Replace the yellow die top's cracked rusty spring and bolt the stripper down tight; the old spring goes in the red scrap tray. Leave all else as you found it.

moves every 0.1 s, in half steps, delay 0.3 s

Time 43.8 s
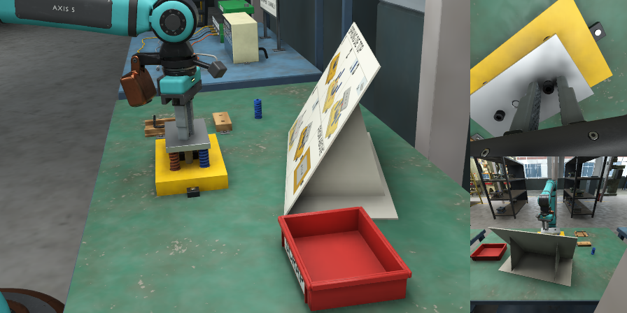C522 R468592508500600500459500409021

R497498500500644500500
R497498501500644500500
R497498501500644500500
R498498502500644498500
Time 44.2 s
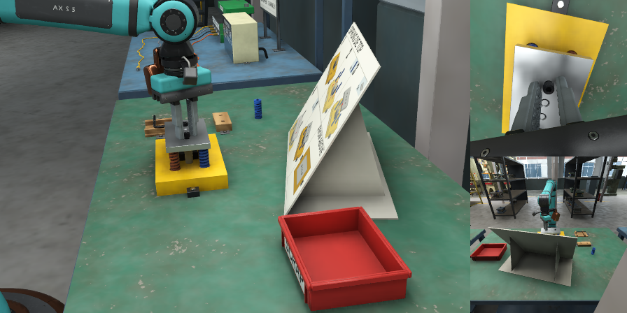C522 R468592508500600500405500468020

R496498500500644498500
R496498501499644498500
R497498499500644500500
R497498500500644500500
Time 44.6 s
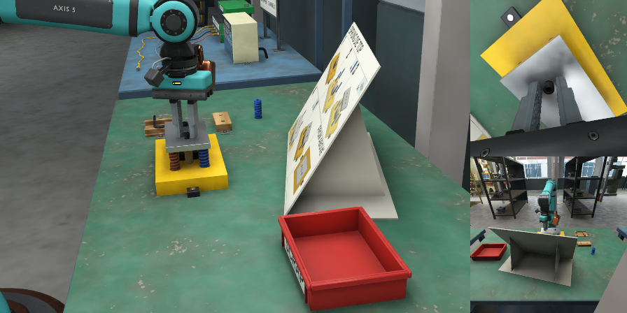C522 R468593508500600500413500549020

R497498500500644500500
R497496501500644500500
R498496501500644500500
R498498500500644500500
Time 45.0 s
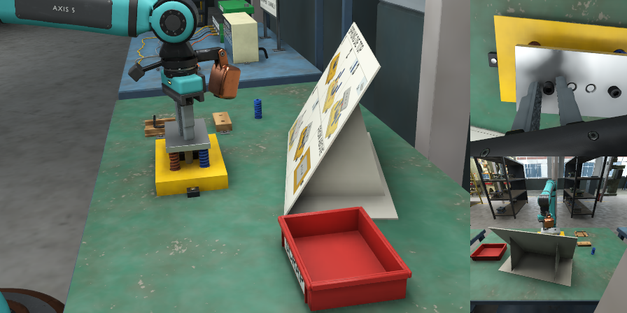C522 R468593508500600500477500597020

R498498500498644500500
R498498501498644501500
R498498501500644500500
R497498500500644500500
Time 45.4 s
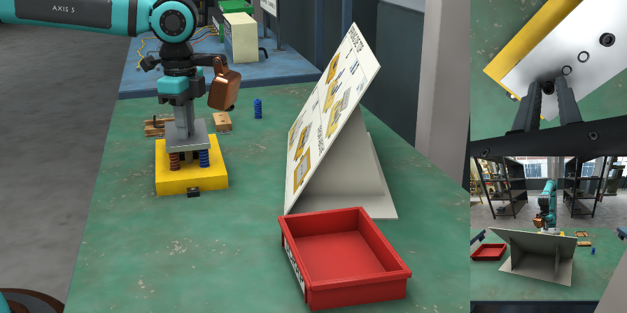C522 R468593508500600501557500582020

R497498501500644500500
R497498501500644500500
R498498502500644500500
R498498500500644500500
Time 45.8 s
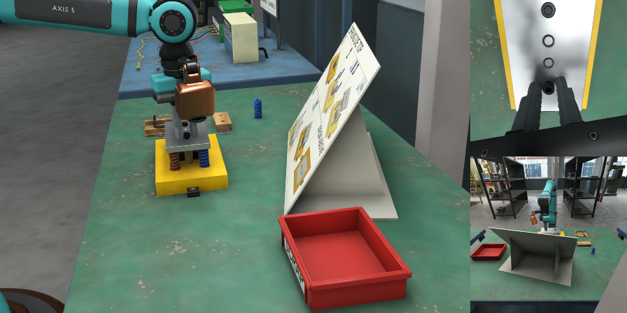C522 R468593508500600500599500513020

R498498501500644500500
R497498499500644500500
R497498500501636502500
R497496500502598501500
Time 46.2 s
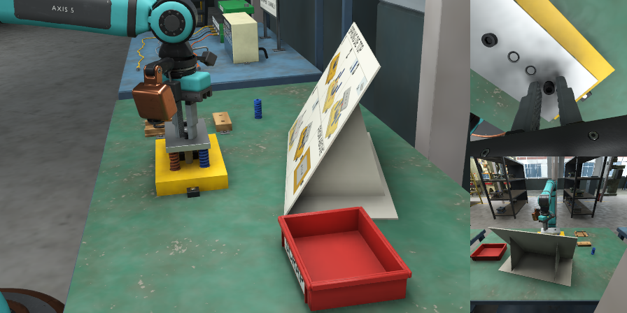C522 R468593508501600500577500436020

hold
R497498501500518500500
hold
hold
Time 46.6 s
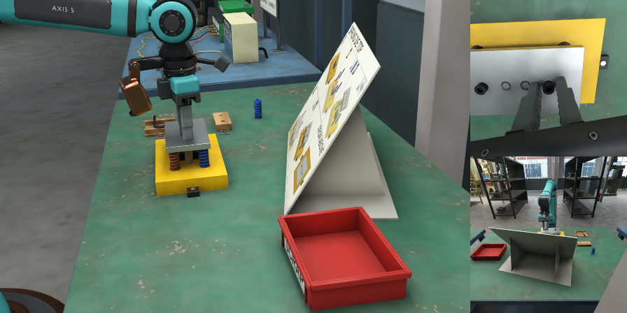C522 R468593508500600500524500403020

hold
R498496500500452500481
R498496500500406500500
R498496499500368500500
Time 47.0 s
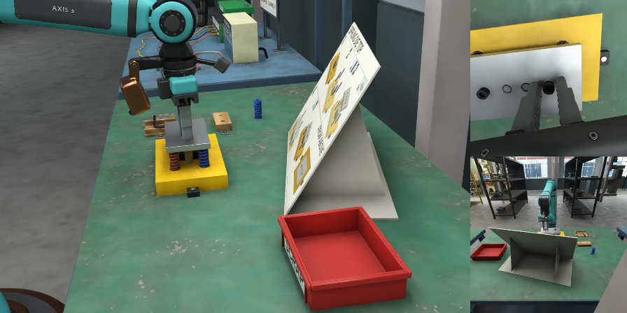C522 R468593508500600500523500403020

R497496501500358500500
R497496500498356499500
R499496501499356499500
R497496502499356498500
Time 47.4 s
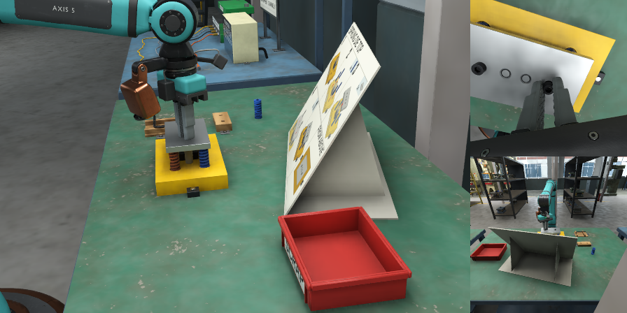C522 R468593508500600500574500433012

R496496501500356500500
R496496502500356500500
R496496502500356500500
R497496501501356498500
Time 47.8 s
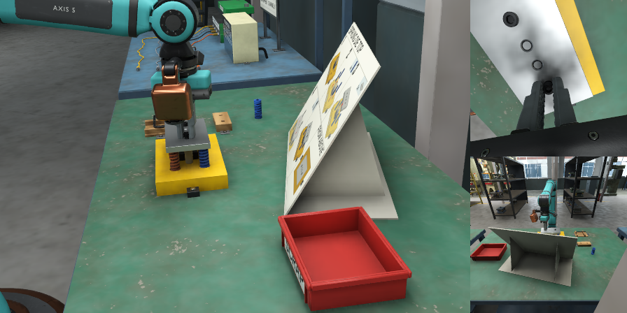C522 R468593508500600500599500510012

R497496501501356498500
R496496502500356500500
R496496501500356500500
R496496502500356500500
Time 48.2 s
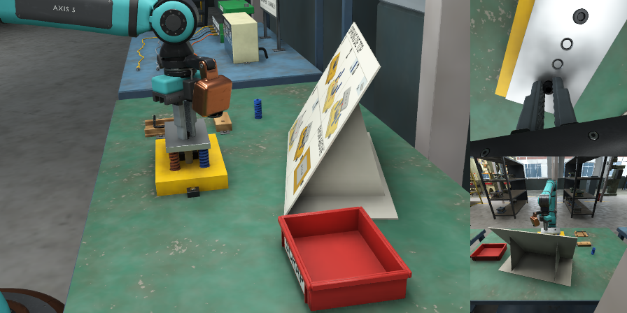C522 R468593508500600500559500580012

R496496501500356500500
R496496500500356500500
R496496501500356500500
R496496500499356502500
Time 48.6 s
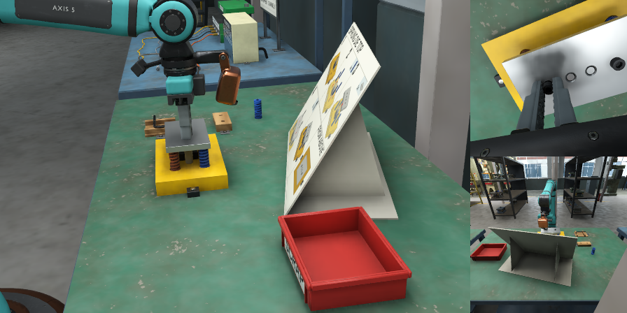C522 R468593508501600500480501598012

R496496499499356502500
R497496500500356503500
R496496500501356502500
R496496499501356502500
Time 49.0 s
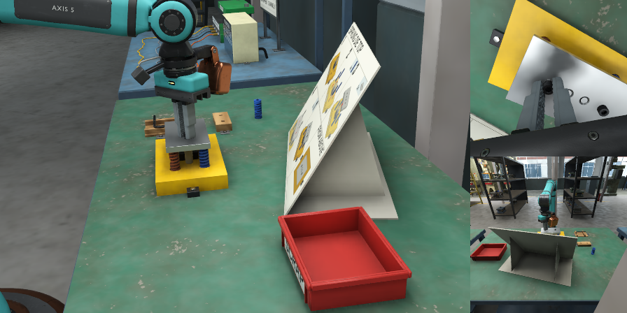C522 R468593508501600500414501551012

R496496500500356500500
R496496500500356500500
R498496499500356500500
R497496501500356500500
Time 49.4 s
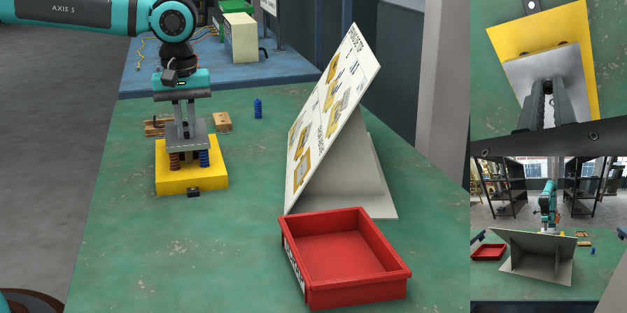C522 R468592508500600500404500471012

R497496500498364499500
R497496500497402500500
hold
hold
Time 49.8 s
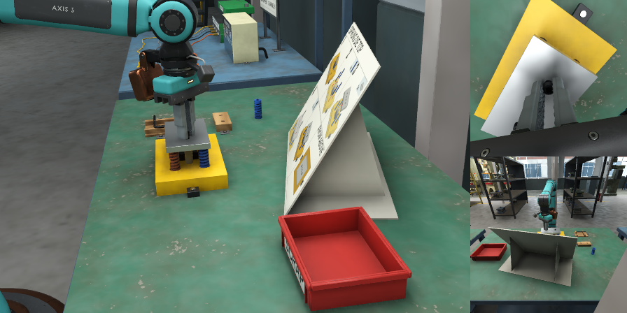C522 R468592508500600501456501410012

R498496500500496500500
hold
hold
hold
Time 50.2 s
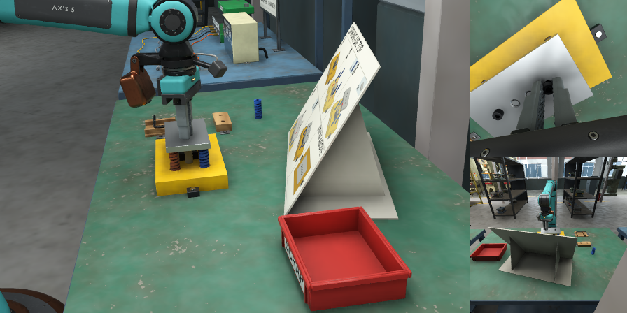C522 R468592508500600500478500402012

R498498500500546500510
R498498500500594500507
R498498501500632500500
R498498501500642500500
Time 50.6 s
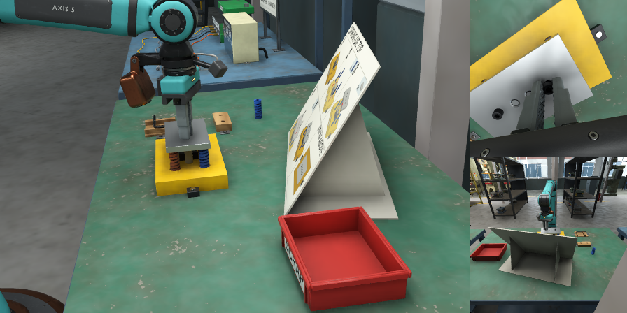C522 R468592508500600500474500403021

R497498500500644500500
R497498500501644499500
R497498501501644498500
R496496501501644498500
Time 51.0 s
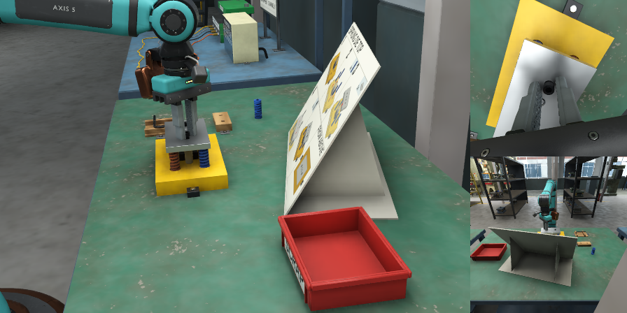C522 R468592508500600500414500449019

R496496500500644500500
R498498500500644500500
R498498501500644500500
R498498501500644500500
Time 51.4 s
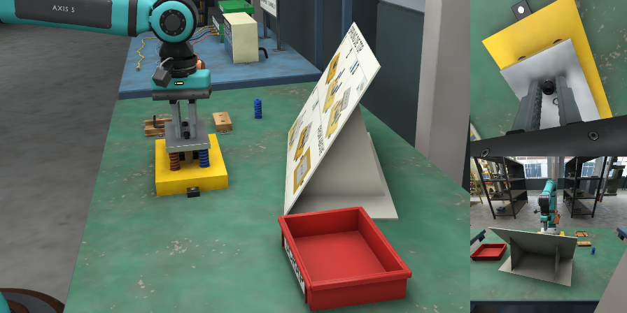C522 R468592508500600500404500529019

R497498500500644500500
R497498500500644500500
R497498501498644499500
R498498501498644500500
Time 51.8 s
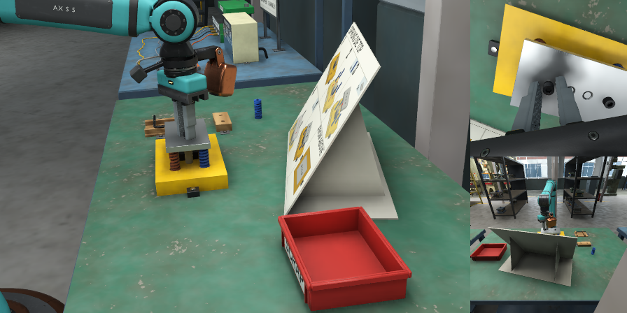C522 R468592508500600500457500591019

R498498502498644500500
R498498500500644500500
R498498501500644500500
R497496499499644498500
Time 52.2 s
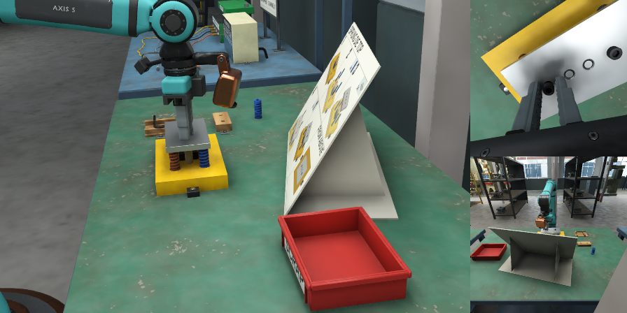C522 R468593508500600500538500592019

R497496500499644499500
R497498501500644500500
R497498501500644500500
R498498502500644500500
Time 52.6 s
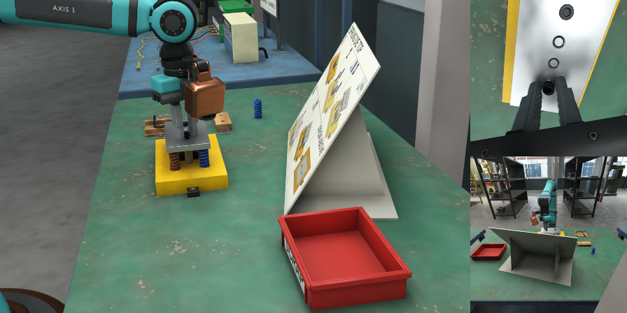C522 R468592508500600500594500534019

R498498500500644500500
R498498501500644500500
R497498499500644500500
R497498500501636502500
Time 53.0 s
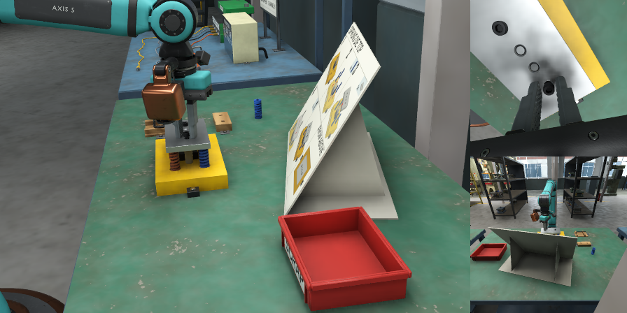C522 R468593508500600500588500453019

R497498500502598501500
hold
R497498501500518500500
hold
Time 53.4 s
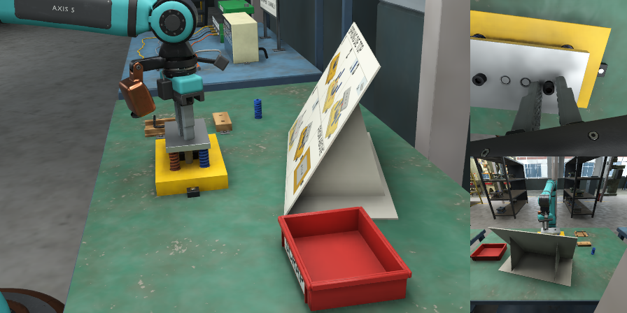C522 R468593508500600500530500405019

hold
hold
R498496500500454500481
R498496500500410500500
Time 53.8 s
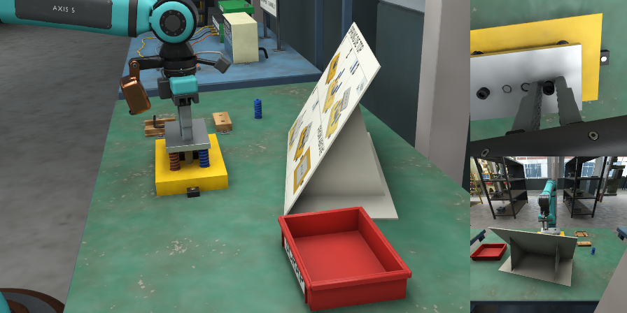C522 R468593508500600500523500403019

R498496501500372500500
R497496501500364500500
R497496500500362500500
R499496501500360500500
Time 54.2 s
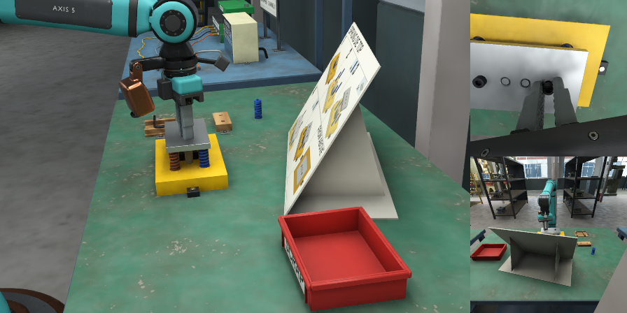C522 R468593508500600500558500419013

R498496501499360498500
R496496501499360498500
R496496503502360498500
R496496502502360500500
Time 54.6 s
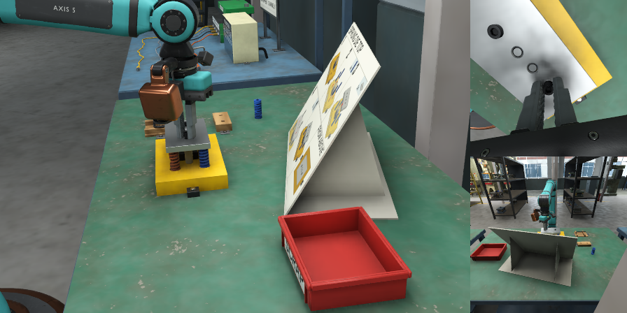C522 R468593508499600500599501485013

R498496501500362500500
R497496501500362500500
R496496502501362498500
R496496501502360499500
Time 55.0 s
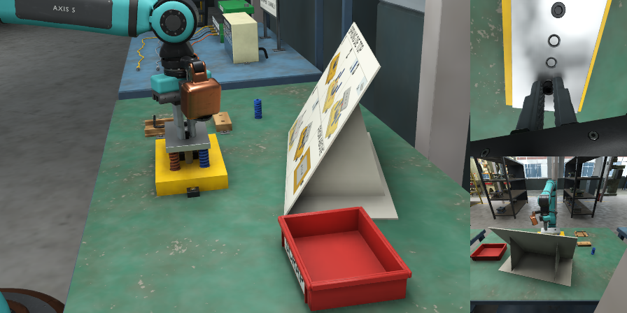C522 R468593508500600500579500561013

R496496500500360500500
R496496501500360500500
R496496500500360500500
R496496502500360500500
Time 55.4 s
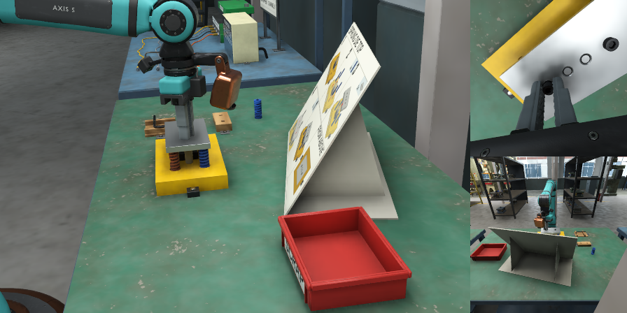C522 R468593508500600500511500599013

R496496501500362500500
R496496500500362500500
R496494499500362500500
R496494501498360501500
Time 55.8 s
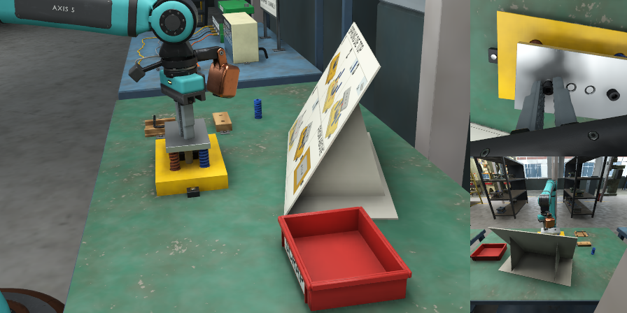C522 R468593508501600500436500576013

R496494500498360501500
R496494499498360501500
R496492500500360502500
R496492499500368502500
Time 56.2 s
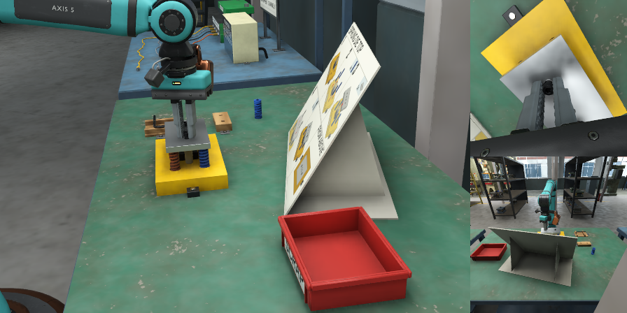C522 R468592508501600500400501507013

R498494499499406502500
R498498499500450500500
R499498502
hold
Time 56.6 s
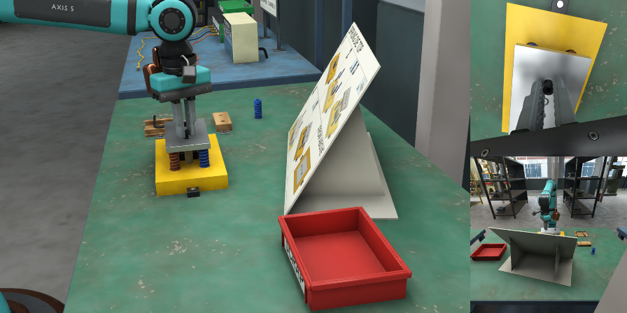C522 R468592508500600500422500437013

hold
hold
R497482500
R499466501
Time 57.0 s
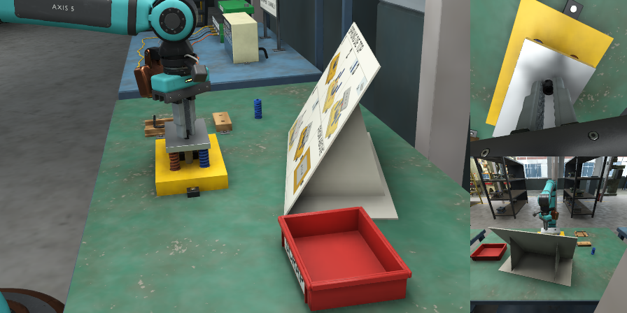C522 R468592508500600500427500432013

R499452510500508500500
R504450525500520500500
R511458556500532500500
R519466588500540500500
R524480615500542500500
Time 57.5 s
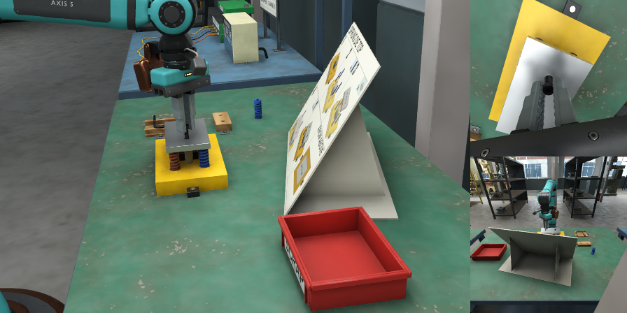C522 R468587509500600500426500433013

R526486627500544500500
R527494630501544498500
R529496632503544499500
R527498632503544499500
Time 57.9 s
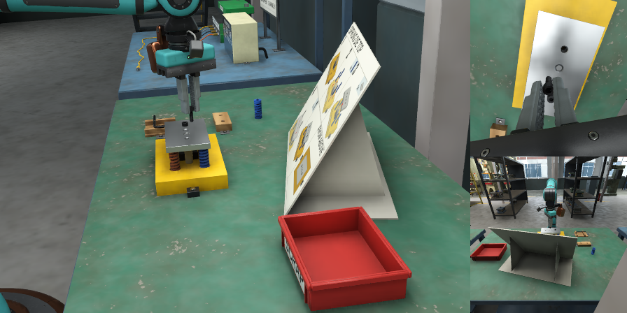C522 R472582523500600499413499451013

R528498634503544499500
R528500633501544498500
R528504631502544498500
R526520628502546500500
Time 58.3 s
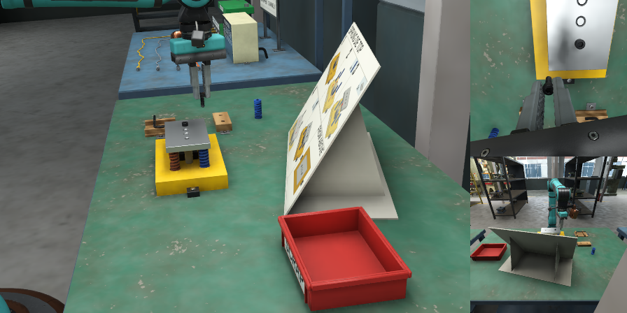C522 R477582545500600500403500475013

R525538619502546500500
R521564601502546500500
R515584577502544500500
R509590547502540500500
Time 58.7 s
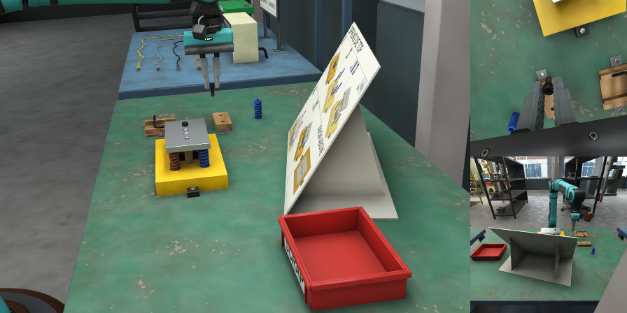C522 R482583567500600500400500501013

R504578522500534500500
R499550506500522498500
hold
hold
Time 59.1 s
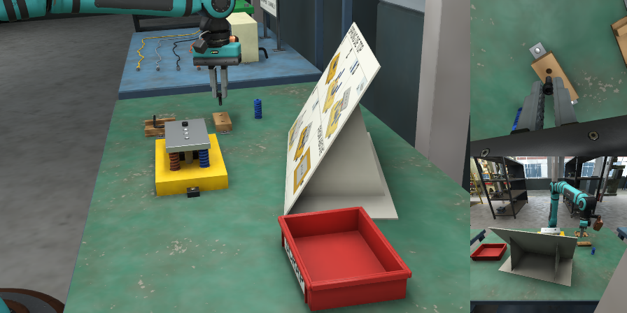C522 R485597579499600500403499526013

hold
hold
hold
hold
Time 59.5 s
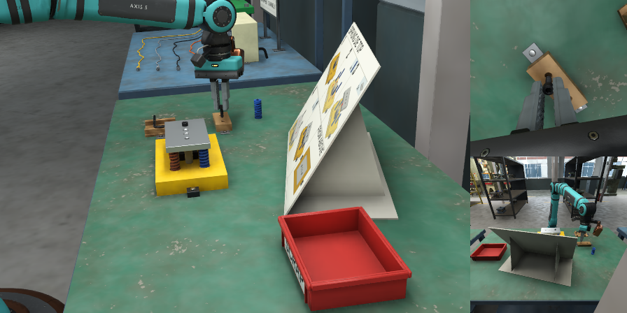C522 R485601579500600500405500532013

R499498498
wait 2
R498508501
R499516503
R499524503
R501524502
R500522500
R498516501
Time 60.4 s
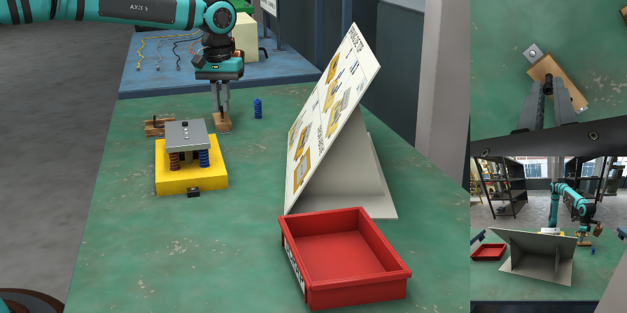C522 R485603580500600500405500532013

R497510499
hold
hold
R498500501500500500512
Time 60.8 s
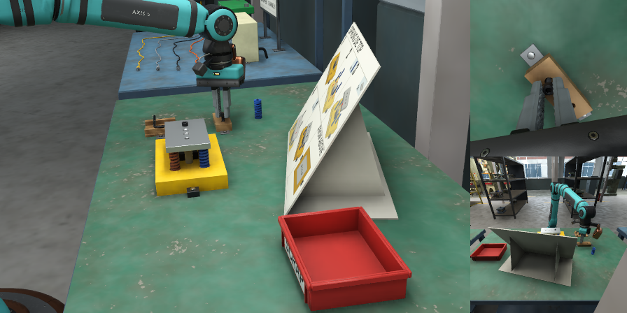C522 R485607580500600500405500532013

hold
hold
hold
R497492499
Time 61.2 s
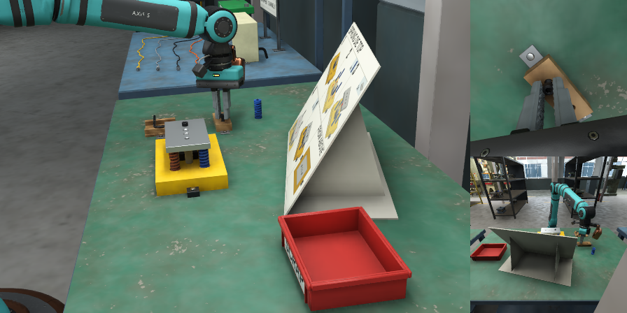C522 R485608580500600500405500532022

R497470499500506500500
R498442494500514500500
R493416486500528500500
R489406470502538499500
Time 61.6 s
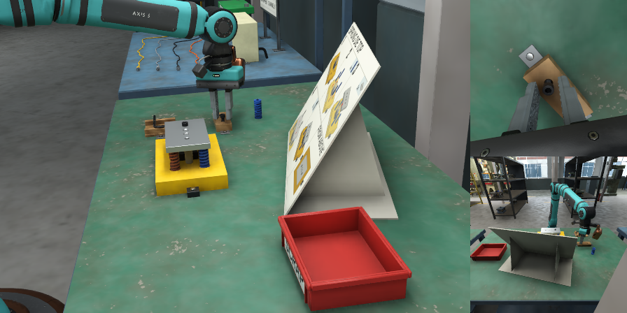C522 R485607580500600500405500533025

R479414450500546500500
R472428429500548500500
R465448412500550500500
R461466403500550500500
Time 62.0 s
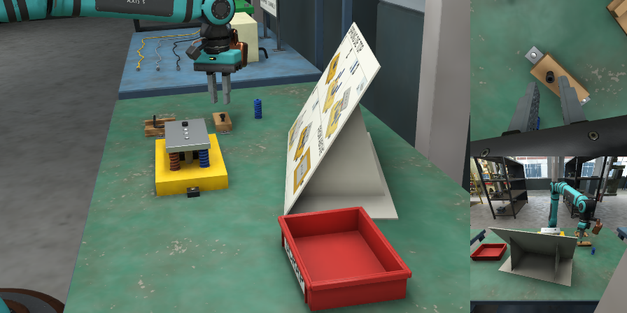C522 R484593576500600500413500550025

R461480398500550500500
R461490398500550500500
R460496396500548500500
R458498396500548500500
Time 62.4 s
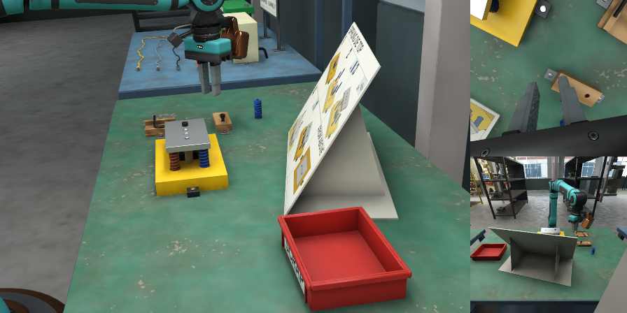C522 R478586561500600501431500573025

R459500395497548500500
R459504398497550501500
R464512405497550501500
R467520419500548500500
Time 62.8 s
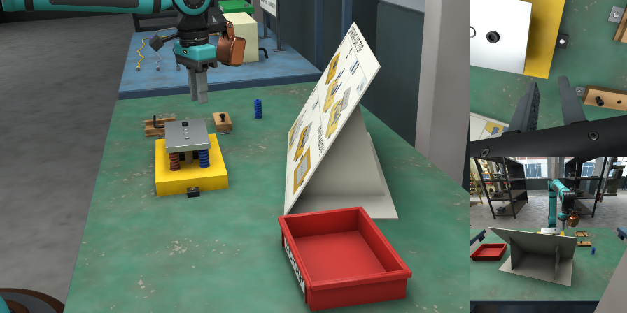C522 R472586544500600501454499589025

R477530444500536500500
R487532472498522499500
R494526491
hold
